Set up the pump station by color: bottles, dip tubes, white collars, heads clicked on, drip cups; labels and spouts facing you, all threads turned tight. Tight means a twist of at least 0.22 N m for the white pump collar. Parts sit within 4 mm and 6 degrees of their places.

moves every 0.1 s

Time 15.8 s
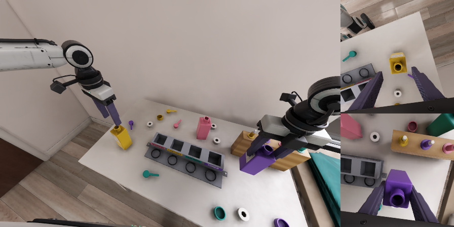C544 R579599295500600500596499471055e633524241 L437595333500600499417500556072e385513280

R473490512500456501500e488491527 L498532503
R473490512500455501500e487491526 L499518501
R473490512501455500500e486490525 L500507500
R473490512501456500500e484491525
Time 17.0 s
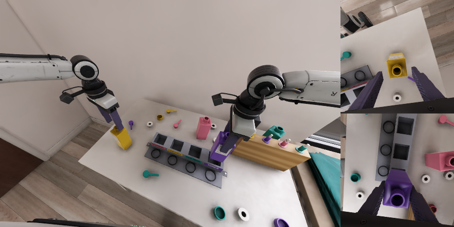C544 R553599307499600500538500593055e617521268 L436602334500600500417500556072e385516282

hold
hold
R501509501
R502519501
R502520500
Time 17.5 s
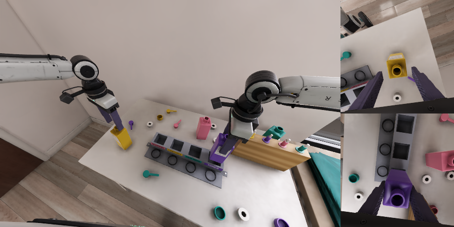C544 R553604307500600500538500593055e617523269 L436602334500600500417500556072e385516282

R500515500 L500502500
R500512500 L500511499500501500500
R500513500 L500522499
R500519500e497505504 L500532500e501517506
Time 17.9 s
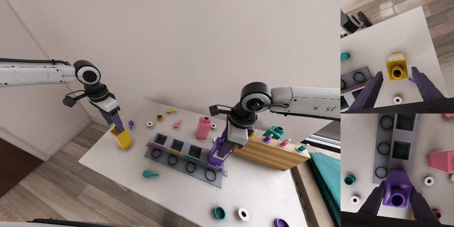C544 R554610307500600500538500593055e617526269 L436607334500600500418500557072e385518283

R500524500 L500537500e501522507
R500520500 L499531500
R500513500 L500520500
L500510500
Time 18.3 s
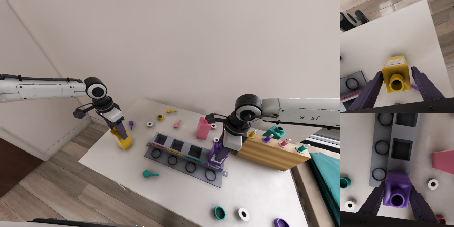C544 R554620307500600500538500593055e616529271 L436620334500600500418500557072e386525285

R500500500 L500503500
hold
hold
R500501500500500500517 L500500500500500500480
hold
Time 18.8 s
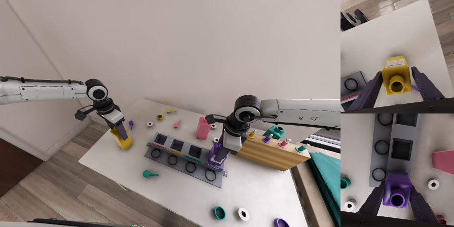C544 R554620307500600500538500593055e615529271 L436621334500600500418500557072e386525285

hold
hold
hold
hold
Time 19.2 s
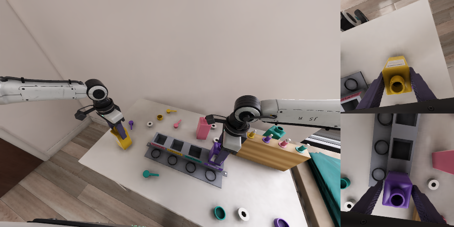C544 R554620307500600500538500593072e615529271 L436621334500600500418500557055e386525285

R500494500 L500493500500500500496
R500483500 L501482500
R500468500 L508468500500499500500
R501454500 L519456498500498500500
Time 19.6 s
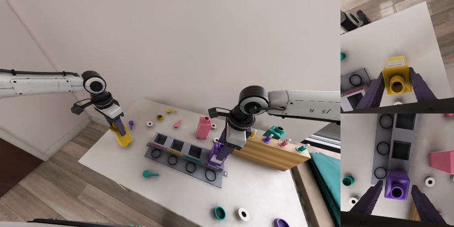C544 R554609307500600500538500592072e616526270 L439612333500600500417500556055e386523284

R509450502500503500500 L532456496500498500500e513480507
R522455506500507500500 L544467495500497500500e524479515
R536466511500511500500 L552478494500496500500e531483520
R546479515499515500500 L555486494500495500500e535488521
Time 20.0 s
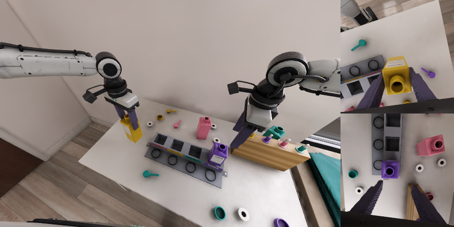C544 R565592311499600500550500587072e621520262 L459599331500600500414500552055e395515290

R551489517499516500500 L556492494500495500500e539491521
R553495517500517499500 L557496494501495499500e542493520
R553497517500517499500 L557497494501495499500e544495518
R553498517500517499500 L557498493500495499500e546498516
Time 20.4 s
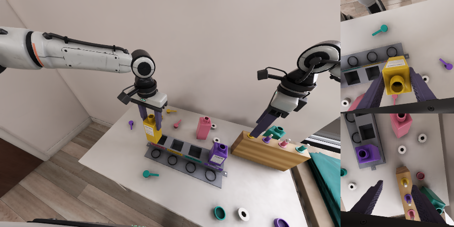C544 R589589319499600499570501571072e626521254 L484597328500600500410500544055e414511299

R553498517500517499500 L556498493500495500500e548499513
R554498517501517499500 L556498494500495499500e549501510
R553500517501517499500 L547501495500496499500e541502506
R553503517500517499500 L532506496e529503503
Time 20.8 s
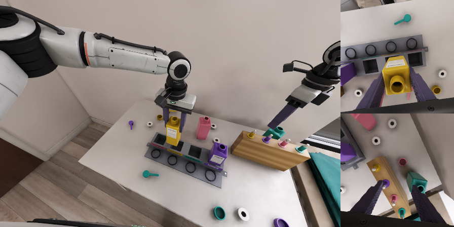C544 R610589325499600500585501552072e628522252 L504598326499600499408500539055e435512304

R549512517500516499500 L517506498501499499500
R543523515501514499500 L506502500
R531528511501510499500
R516526506501505499500
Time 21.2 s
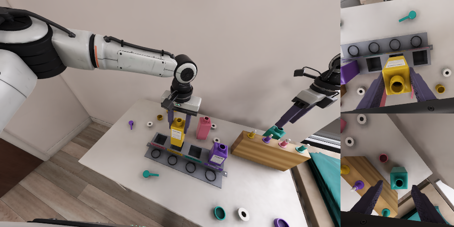C544 R630599331499600500595501533072e626526256 L509599325500600500407500538055e439513304

R505518503
R501508501
hold
hold
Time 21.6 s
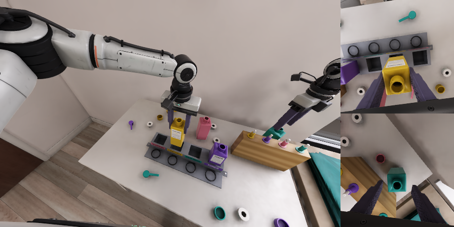C544 R630602332500600500595500532072e626528257 L509599325500600500407500538055e439513304

L500509499
L500519499
R499500500 L500520499
L500516500
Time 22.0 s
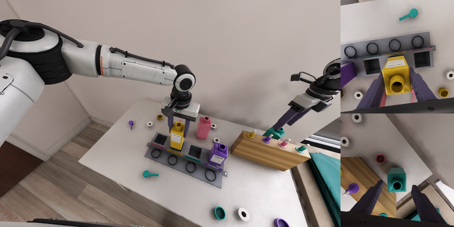C544 R630602332500600500595500532072e626528257 L509607325500600500407500538055e440516305

L500513500
L500512500
L500518500
L500524500e505511502
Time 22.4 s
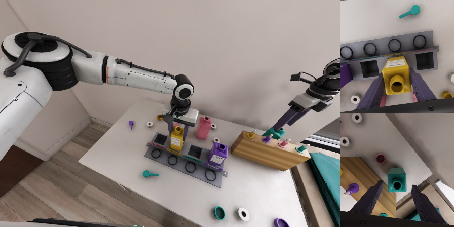C544 R630602332500600500595500532072e626528257 L509615325500600500407500538055e441520306

L499521500e505510502
L500512500e503505501
L500505500
hold
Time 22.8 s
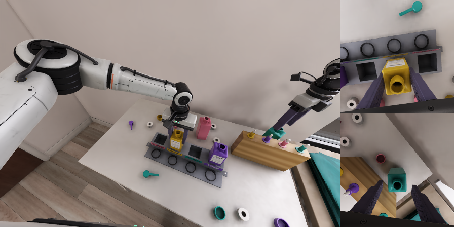C544 R630602332500600501595500532072e626528257 L509620325500600500407500538055e442523307

hold
L500502499500500500517
hold
hold
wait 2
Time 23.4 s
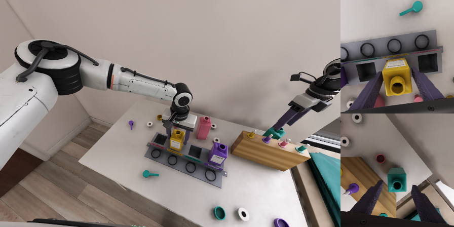C544 R630602332500600500595500532072e626528257 L509620325500600500407500538072e442523307

hold
R500500500500502500500 L500498501
R500500500500510500500 L500488501
R500499500500519500500 L500476500
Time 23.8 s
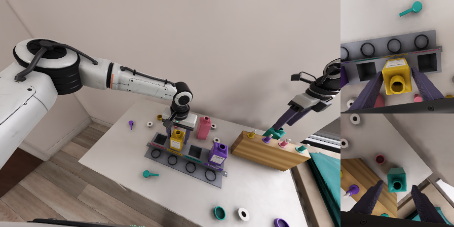C544 R630602332500600500597500526072e626528257 L509618325500600500407500538072e442522306

R500499500500530500500e499496501 L500464499
R500499500500539500500 L497457499
R500499500500542500500 L484464494
R500499499500543500500 L471478487e470481493
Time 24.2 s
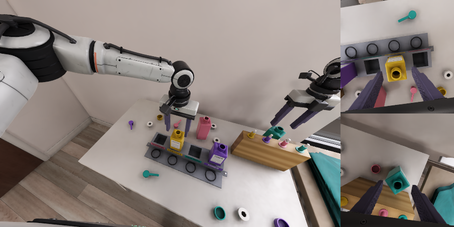C544 R630602332500600500596500472072e626527257 L506602324500600501407500538072e436514304

R500498499500543500500 L459494482e461486491
R500498500500543500500 L452504480e454493489
R500499500500543500500 L450508479
R500499500500542500500 L449510478
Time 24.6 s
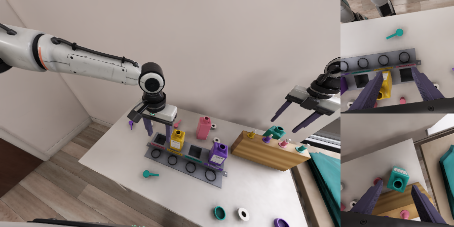C544 R630601332500600500558500419072e626526257 L486602315501600501407500538072e416510299

R500499499500542500500 L449510478
R500499500500543500500 L450510479e455504477
R500499500500543500500e499495501 L449510479e456505473
R500499500500543500500 L450511479e456509469
